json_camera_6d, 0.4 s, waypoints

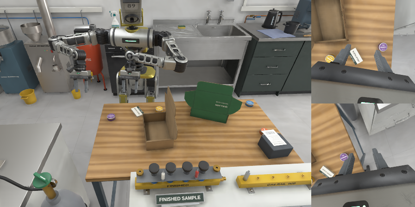R -451 -81 1176, -5 96 28, -99 -7 9, 50. L -157 -79 1178, -6 96 28, -98 -11 14, 65. Base. Camera 883, 1 -80 -61
{"right": {"position": [-0.451, -0.081, 1.176], "rotation": [-0.106, 0.278, -0.955, -0.993, -0.074, 0.089], "gripper": 0.050}, "left": {"position": [-0.157, -0.079, 1.178], "rotation": [-0.167, 0.270, -0.948, -0.984, -0.107, 0.143], "gripper": 0.065}, "base": [0.000, 0.000, 0.000]}

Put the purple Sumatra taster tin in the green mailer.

{"right": {"position": [-0.451, -0.082, 1.175], "rotation": [-0.098, 0.278, -0.955, -0.994, -0.069, 0.082], "gripper": 0.050}, "left": {"position": [-0.262, -0.007, 1.251], "rotation": [-0.172, 0.268, -0.948, -0.982, -0.118, 0.145], "gripper": 0.065}, "base": [0.000, 0.000, 0.000]}
